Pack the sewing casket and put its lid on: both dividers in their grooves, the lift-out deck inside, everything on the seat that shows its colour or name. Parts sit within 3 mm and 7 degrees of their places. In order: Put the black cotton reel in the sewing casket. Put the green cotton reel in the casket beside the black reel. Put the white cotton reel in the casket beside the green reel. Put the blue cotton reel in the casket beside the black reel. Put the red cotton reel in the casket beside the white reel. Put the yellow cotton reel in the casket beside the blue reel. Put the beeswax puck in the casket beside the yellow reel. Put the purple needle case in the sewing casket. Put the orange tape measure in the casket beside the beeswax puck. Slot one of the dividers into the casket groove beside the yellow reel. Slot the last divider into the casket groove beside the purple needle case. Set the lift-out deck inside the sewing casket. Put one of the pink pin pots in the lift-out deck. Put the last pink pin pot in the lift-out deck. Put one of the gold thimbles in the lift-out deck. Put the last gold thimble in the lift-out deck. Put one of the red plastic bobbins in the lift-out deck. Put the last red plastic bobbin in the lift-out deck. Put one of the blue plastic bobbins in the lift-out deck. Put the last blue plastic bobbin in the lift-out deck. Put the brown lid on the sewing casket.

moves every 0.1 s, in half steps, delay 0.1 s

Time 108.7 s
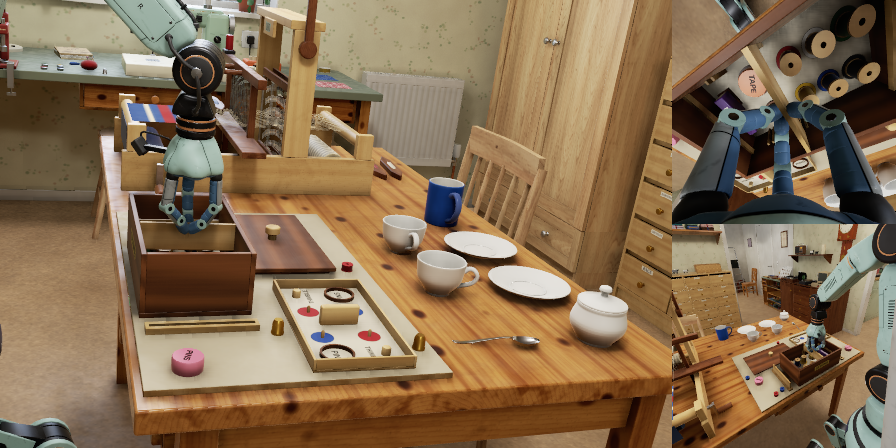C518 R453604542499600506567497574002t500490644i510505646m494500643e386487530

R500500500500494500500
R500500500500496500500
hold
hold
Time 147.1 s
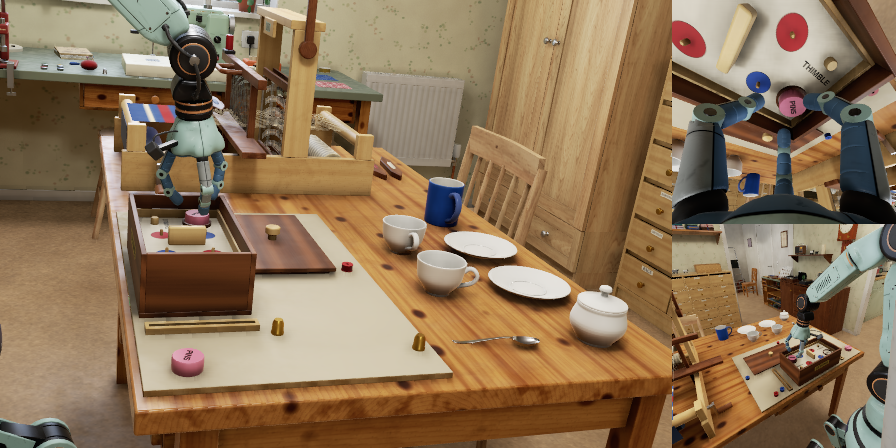C518 R453598562506599516461487591051t500466647i529517646m471517647e382486529

R516492395492528509500
R516496395491530511500
R517498396489532509500
R518496395491534508500
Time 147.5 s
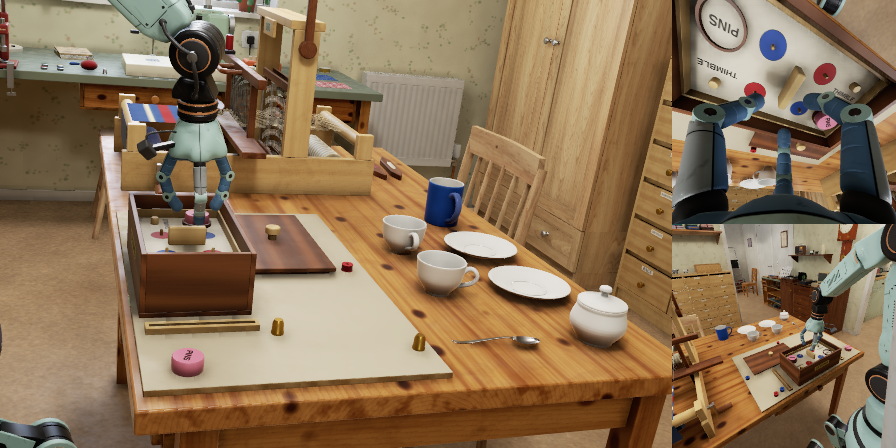C518 R456597540502599511482489598051t500466647i529517646m471517647e382486529

R517496394491534508500
R517496394489534509500
R517496396488534508500
R517500396488534508500
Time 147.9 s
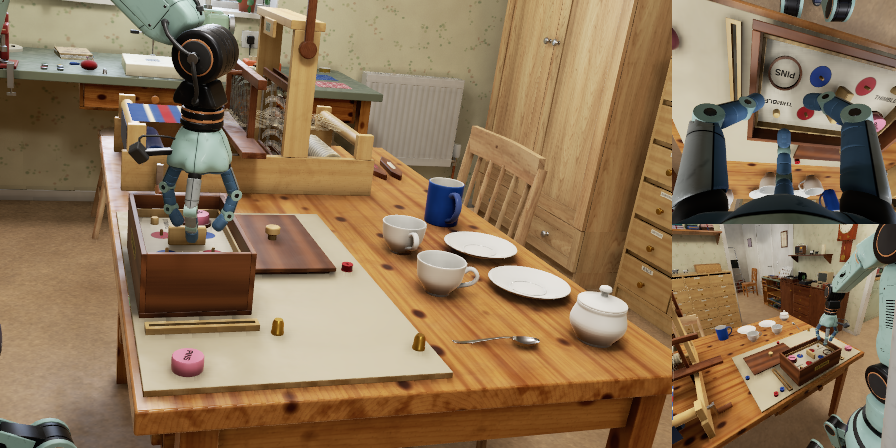C518 R459595517498600505507495600051t500466647i529517646m471517647e389487528

R517504396488534508500
R518508395487534506500
R520518397488530505500
R516530402490528503500
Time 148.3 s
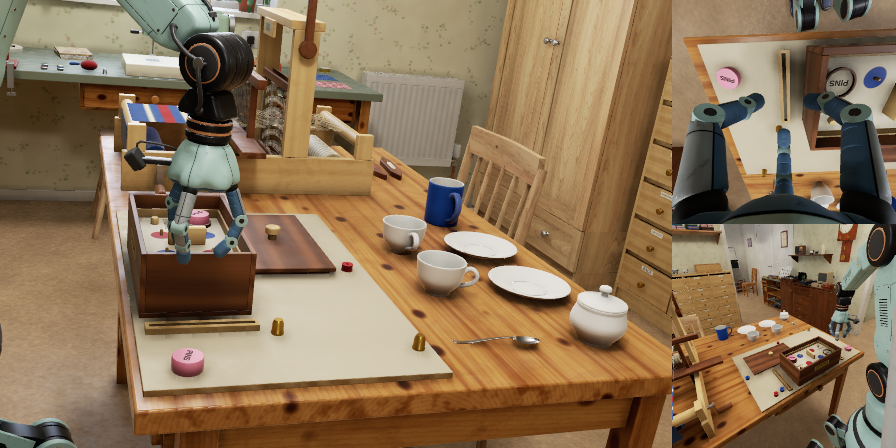C518 R462596495494600499532503595051t500466647i529517646m471517647e399490524

R516548410490524503500
R513564423491518502500
R508568448493510501500
R504562471497504500500
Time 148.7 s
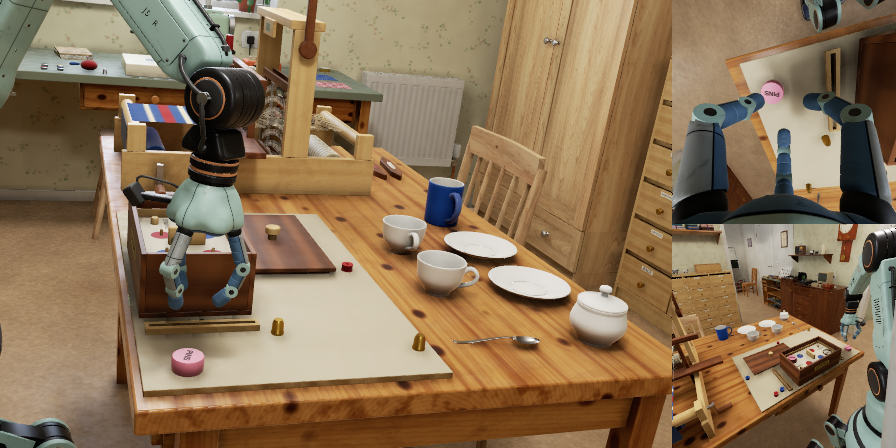C518 R465607477490599495546509588051t500466647i529517646m471517647e411496515

R502548487
R500534494
R500518500
R500508500
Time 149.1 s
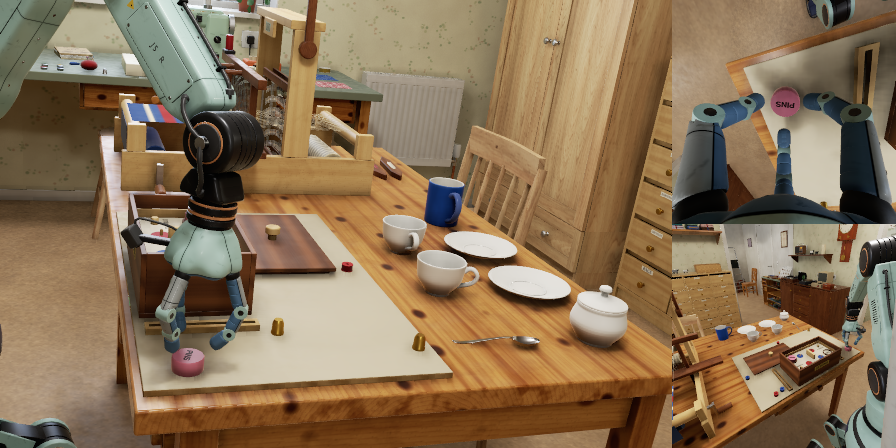C518 R465616474490599494547509588051t500466647i529517646m471517647e415498513

R500504500
hold
hold
hold
R500506500
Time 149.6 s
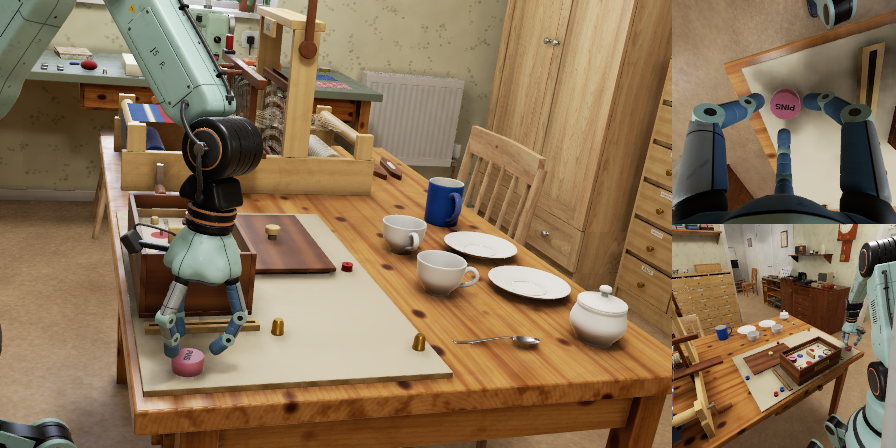C518 R465617474491599494547510588051t500466647i529517646m471517647e415498513

R500514500
R501520502498500501500
R501522502
R500518500
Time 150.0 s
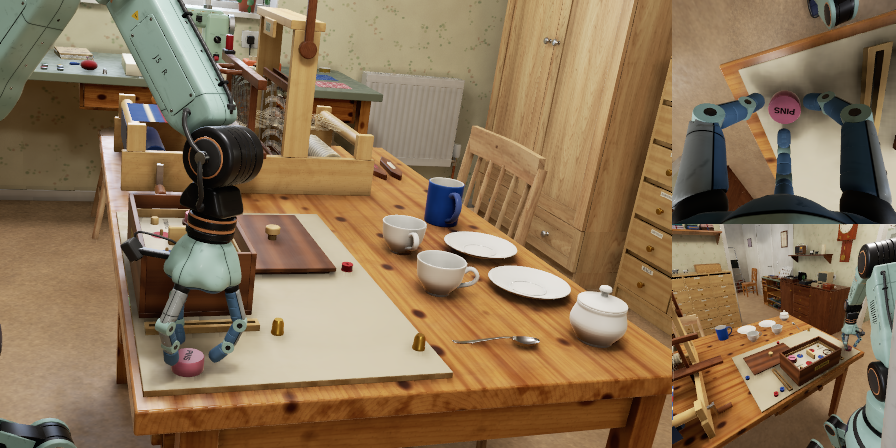C518 R465621474490599494547510588051t500466647i529517646m471517647e417500512

R500514500t500506500i496498500m505497500
R500508500
R500504500t500506500i496498500m505497500
Ri496498500m503498500
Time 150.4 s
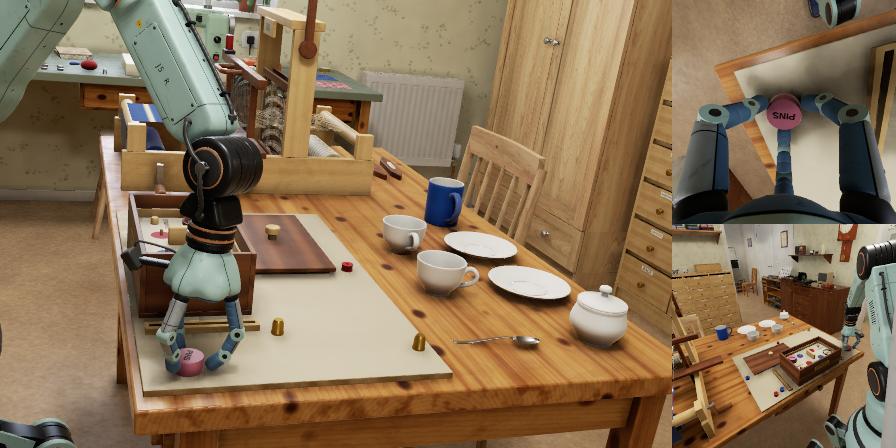C518 R465623474490599494547510588041t500472647i526515646m475514647e419501512

Rt500506498i494496498m507496497
Rt500511496i488493495m513492494
Rt500510496i490494495
Rt500508497i491495497m509494496
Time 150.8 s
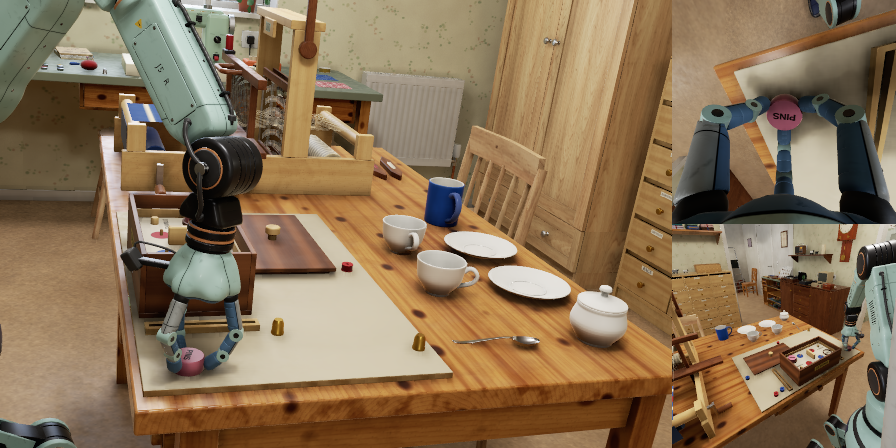C518 R465623474490599494547510588037t500474646i523513646m477513646e419501512

Rt500507497i492496497
R500498500
R498480507
R496460517
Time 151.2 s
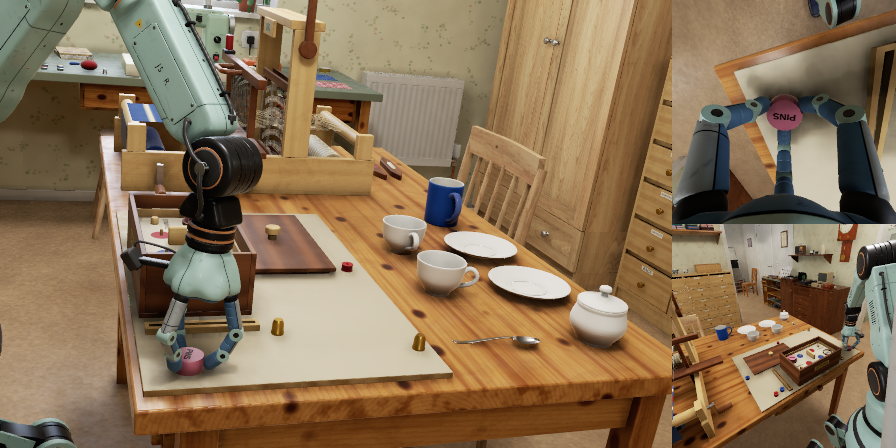C518 R465621474490599494547510588037t500474646i523513646m477513646e417500512

R488442539500502497500t500508497i490495496m511493495
R482432560500506497500t500509497i490494496
R477432572502510499500
R477438578503510500500t500510496i488493495m513492494
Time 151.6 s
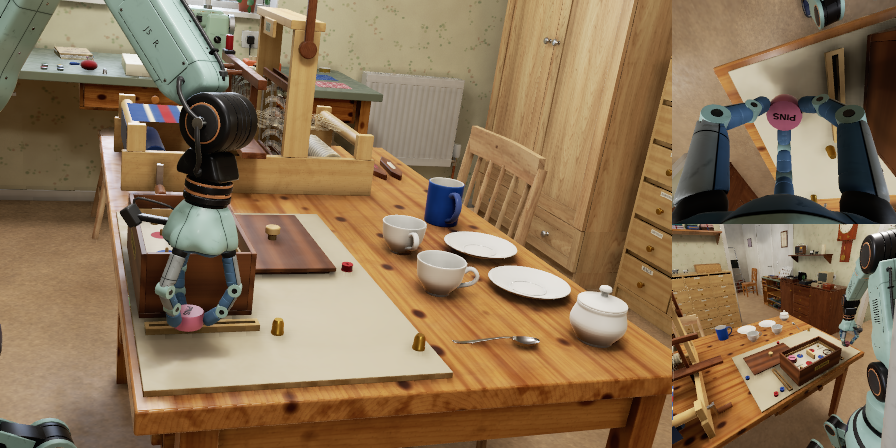C518 R462608486492599494550510586037t500474646i523513646m477513646e405493520

R476440580502510499500t500512495i486492494m515491493
R476442580502510499500t500513495i485491493m516490492
R473444583503510497500i484491493
R473456586504510499500t500513495m517489492
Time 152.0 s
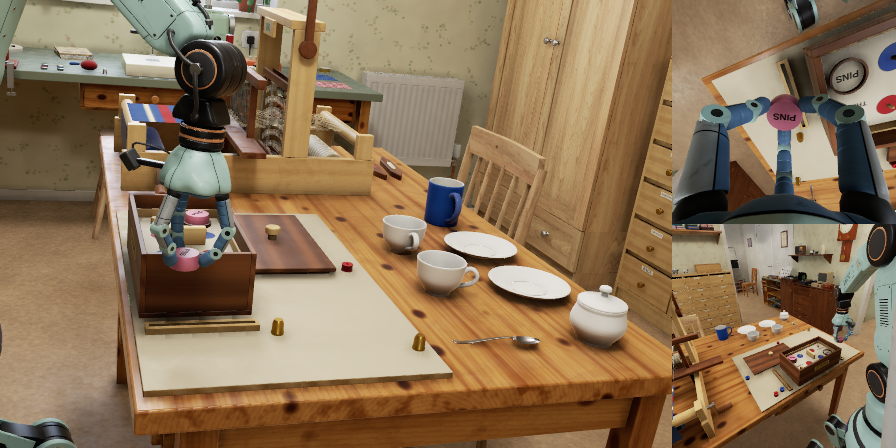C518 R457595503493600495557508582036t500474646i523513646m478513646e390488528

R475486587503510500500
R476518580503510500500
R484542555
R491552529m516489492
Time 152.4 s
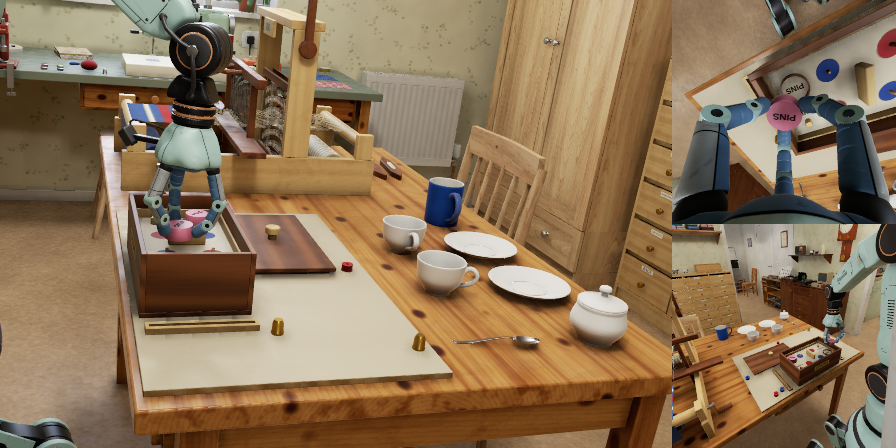C518 R452597519493600496562507578036t500474646i523513646m478513646e384486529

R496546511
R500532503
R500518500
R500508500
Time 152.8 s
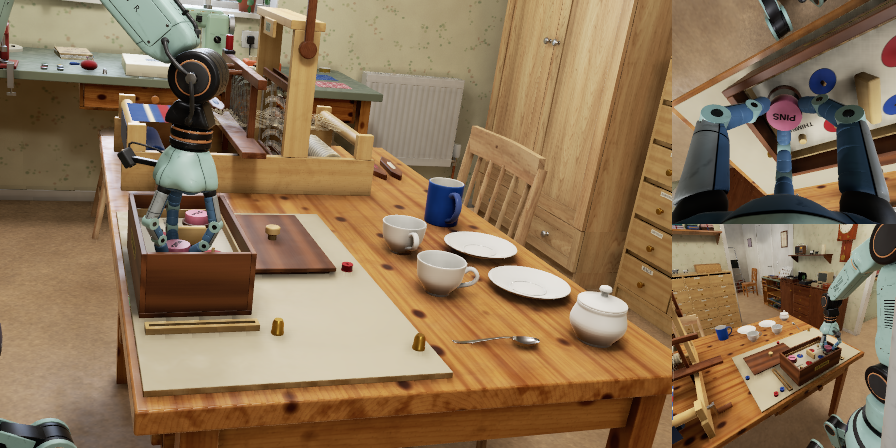C518 R452605521493600497562507578036t500474646i523513646m477513646e389487529

hold
R500502500
hold
hold
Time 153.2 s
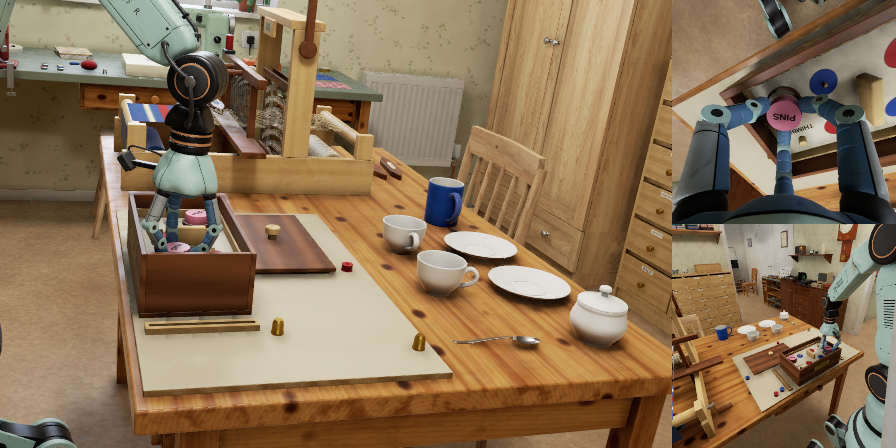C518 R452605521493600497562506578036t500474646i523513646m477513646e389487529

hold
R500500500
R500504500500500503500
R500508500498500504500
R502510499
R500510500
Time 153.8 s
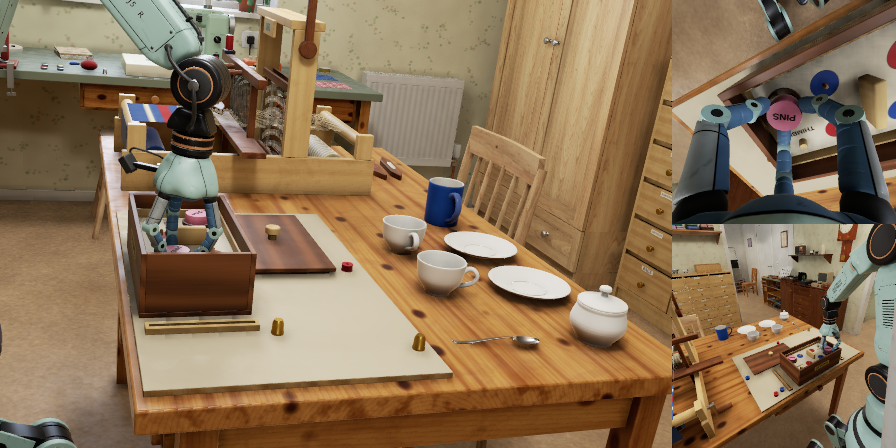C518 R452607521491600496562508578036t500474646i523513646m477513646e391488529

R499510498
R500508500
hold
R500500500
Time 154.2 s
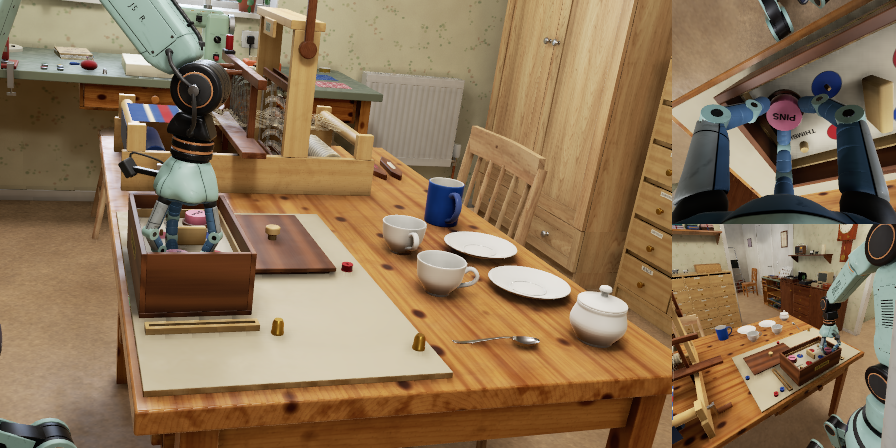C518 R452608521492600496562508578036t500474646i523513646m478513645e392488529

hold
hold
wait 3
R500500500498500501500t500508497i490495496m510493496
R500500500497500503500t500501500i498499500m502499500
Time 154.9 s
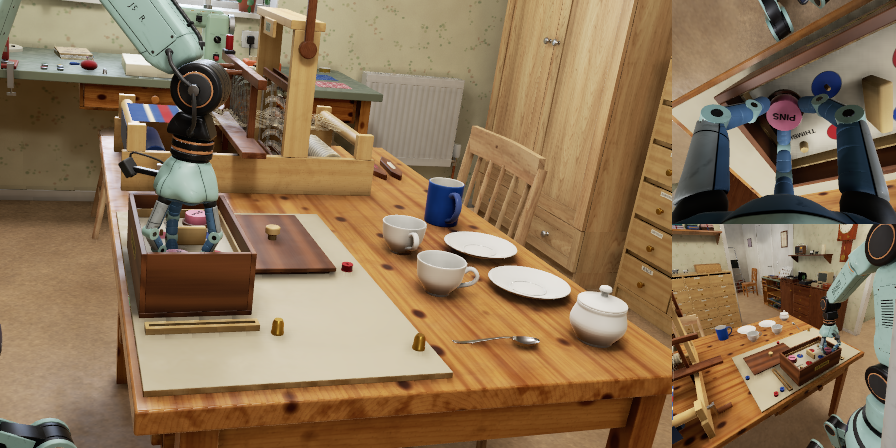C518 R452608521491600496562509578036t500474646i523513646m478513646e392488529

R501500502495500504500t500498500i501501500m499501500
R501502502494500505500t500497500i503502500m497502500
R501502502t500497500i503502500m496502500
R500500500498500501500
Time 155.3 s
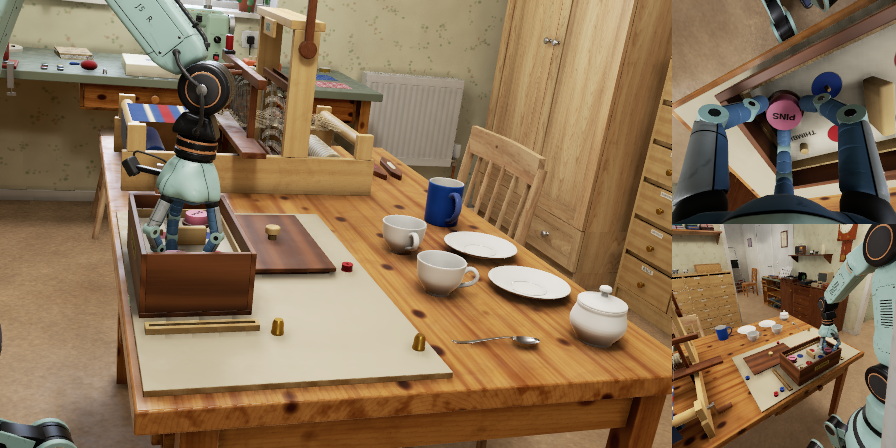C518 R452608521488599493561513578043t500470646i526515646m475515646e393489529

Rt500498500m498501500
Rt500498500i502501500m498501500
Rt500498500
hold
R500498500
R500494500
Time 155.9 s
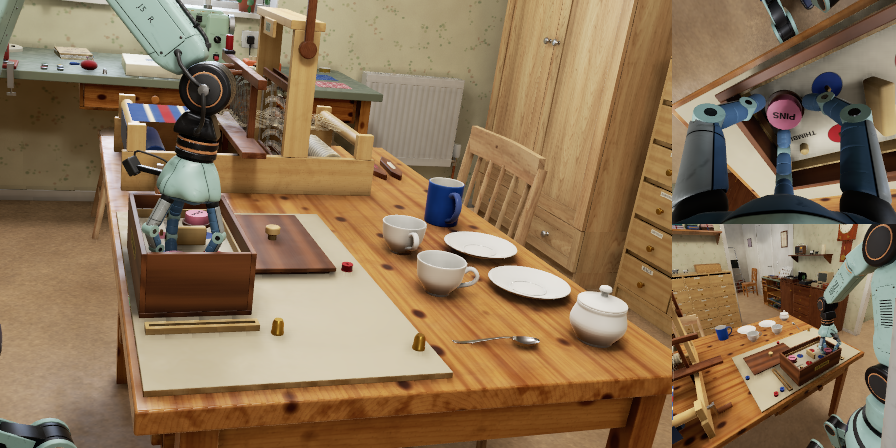C518 R452608521488599492561513578049t500467646i528516646m472516646e393489529

R500488500
R500476500
R504464499
R518452493
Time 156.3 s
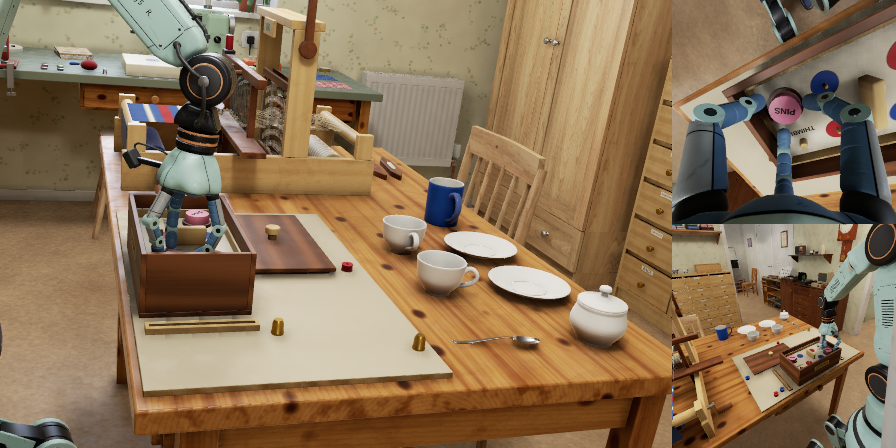C518 R452603521488599492561513578049t500467646i528516646m472516646e390488529

R537448485506500500500t500505500i496498500m504498500
R561464477510500499500t500511500i490495500m509495500
R579484469516500500500t500502500i497499500m503499500
R589500466520500499500t500511496i485492494m514492494
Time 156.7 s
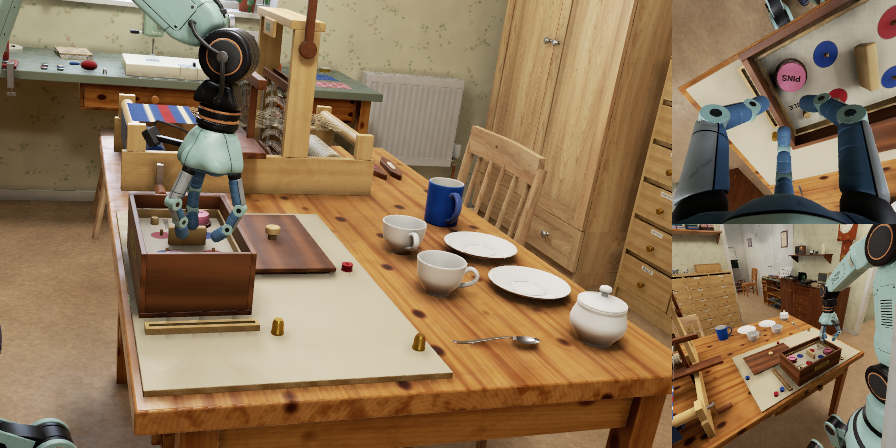C518 R464595516488599500561507579035t500475646i522513646m478513646e397490528

R590510463519502497500t500504500i497498500m503498500
R588522465519502497500t500503501
R581534468519502497500t500498501i502501502m498501502
R572550470519500497500t500511495i486492493m514492493
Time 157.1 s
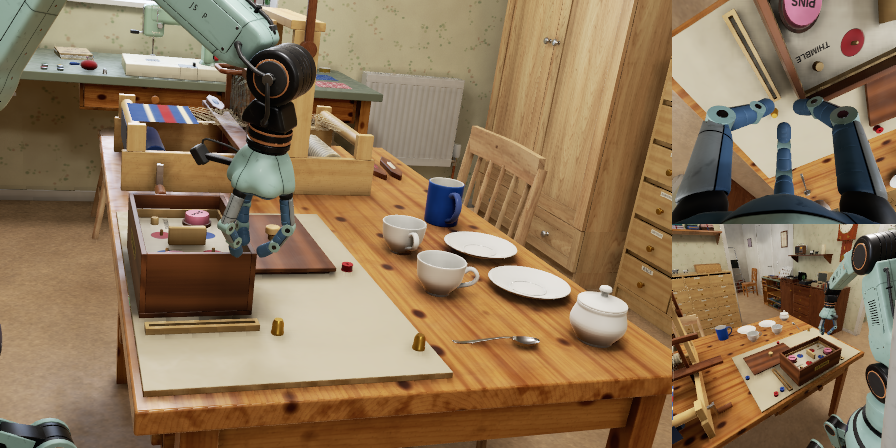C518 R483599509489598514562495578027t500478646i518511646m481511646e415498521

R560564475516500497500t500500501i501500500m499500500
R540568485510502497500t500506498i493496497m506496497
R520560493t500494503i507504504m493504504
R509542498
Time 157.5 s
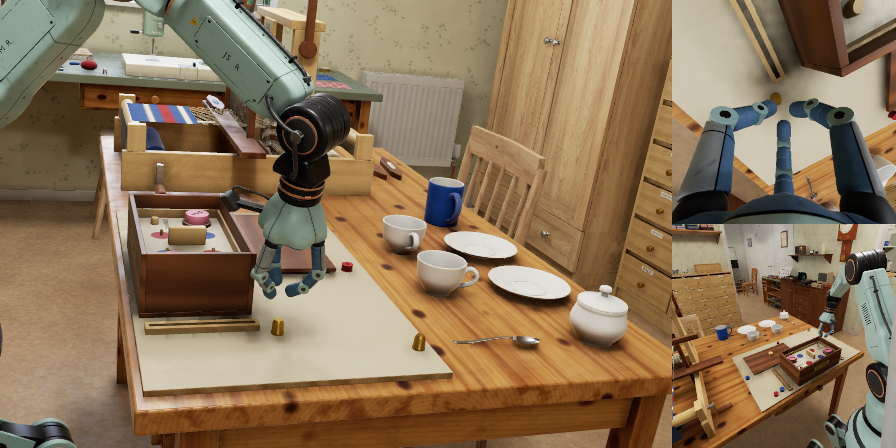C518 R492612505491597522563488577015t500483645i513507644m486508643e427507515

R503528500
R500516500
R500508500
R500504500
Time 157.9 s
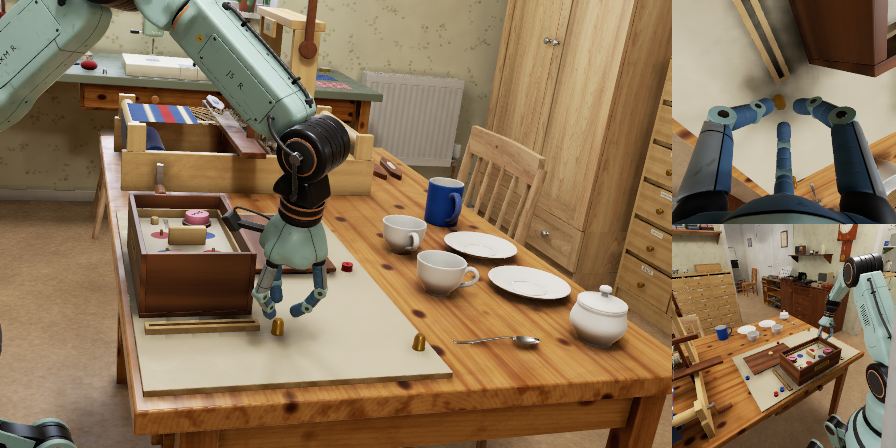C518 R493617505491597522563488577026t500478647i518510646m482510646e429509515

hold
hold
hold
R498508501500498500500
R498516501501498502500
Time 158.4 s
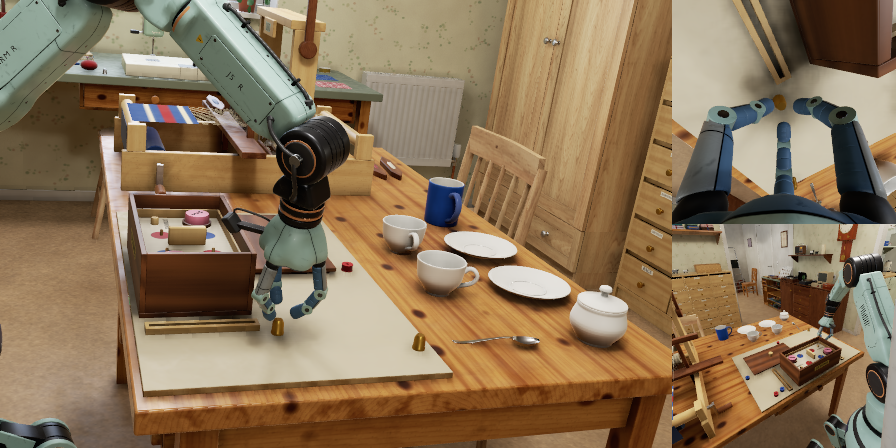C518 R493617505491597522562488577026t500478647i518510646m481510646e429509515

R498522501
R500524500
R500522500
R500516500t500505500i496498500m504498500
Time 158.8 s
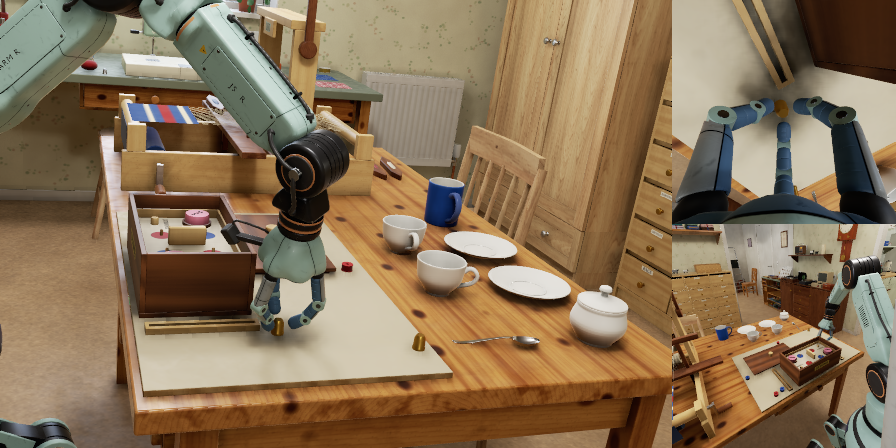C518 R492622505490597523562488578026t500478647i518510646m481510646e431511514

R500510500
Rt500505500i496498500
R500502500t500505500i496498500m504498500
Rt500503499i497498499m503498499
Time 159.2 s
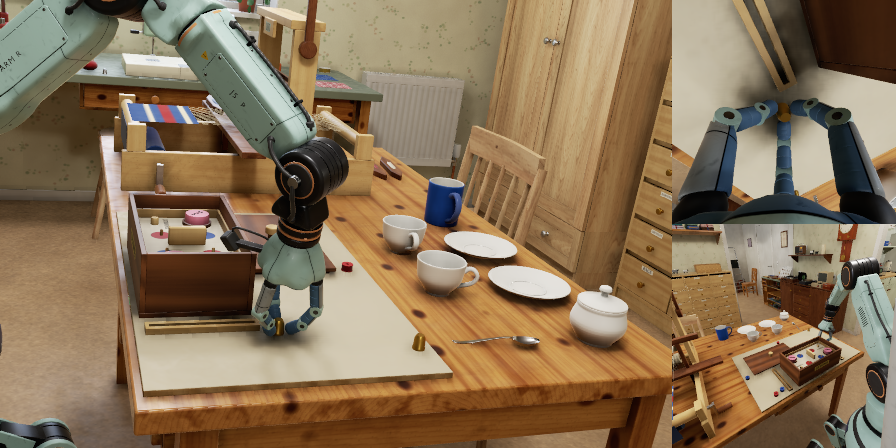C518 R492624505490597523562488578017t500484647i514508647m485508646e432511514

Rt500512494i485491491m515491492
Rt500520488i475485482m525486483
Rm524486483
Ri478488485m523487484
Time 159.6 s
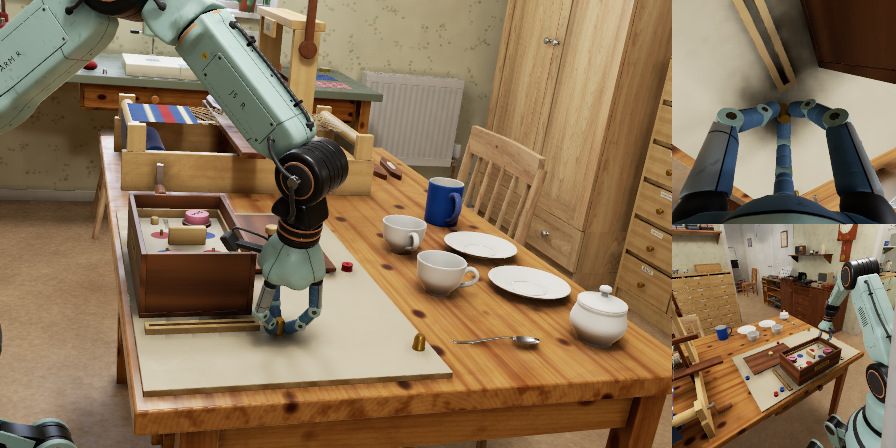C518 R492624505490597523562488578011t500487645i512507645m487507646e432511514

Rt500517490
hold
R500496500
R500478500
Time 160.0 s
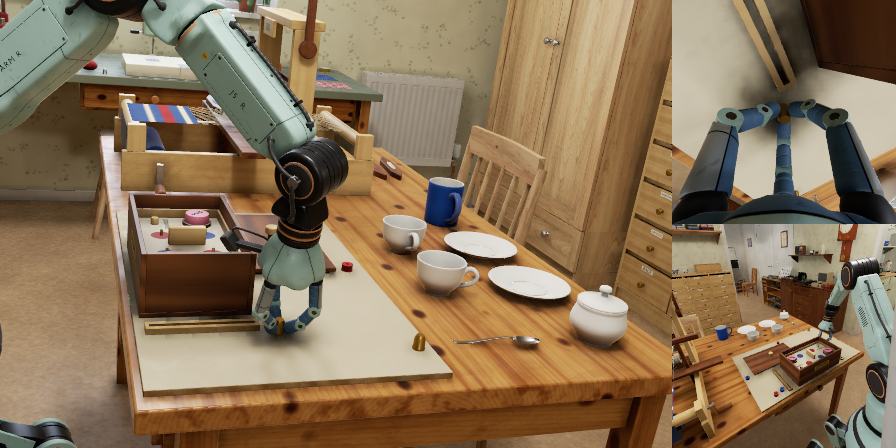C518 R492623506490597523562488578011t500487645i512507645m487507646e432511514

R498454501
R492428509
R483410517500498500500
R471410530499492498500
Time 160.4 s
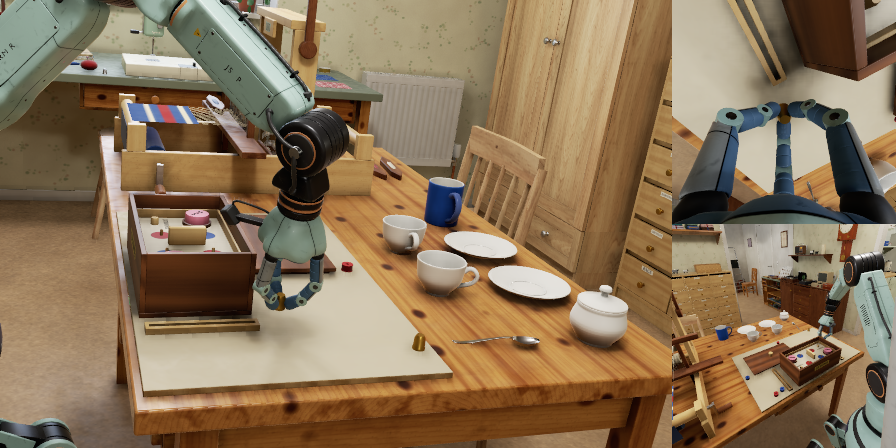C518 R491609507491597522562488578011t500487645i512507645m487507646e425505517

R460418542499486498500
R447434555497482497500
R439452565496478498500
R432470571497476500500
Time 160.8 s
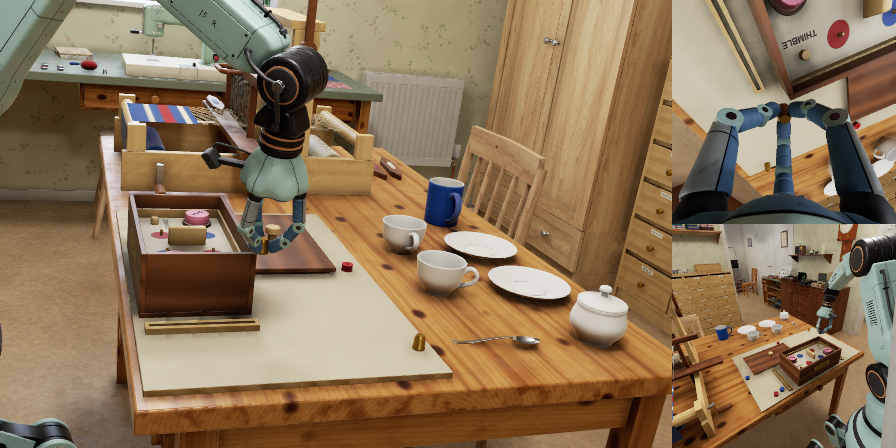C518 R480595519491598519551488585011t500487645i512507645m487507646e410495524

R430486572499476498500
R430498575499478498500
R429504577497476500500
R429510574497476500500
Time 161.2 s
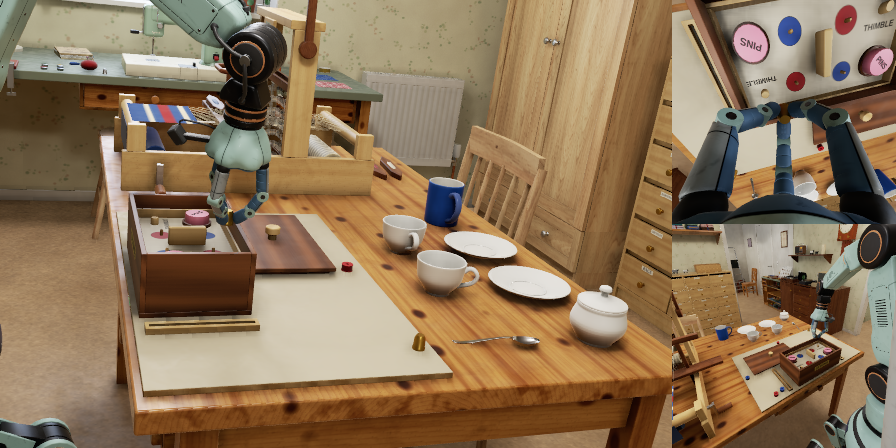C518 R465593535489598515535490593011t500487645i512507645m487507646e396489529

R429514574499476498500
R429514574499476498500
R427514575499478498500m524488483
R429516574499480498500
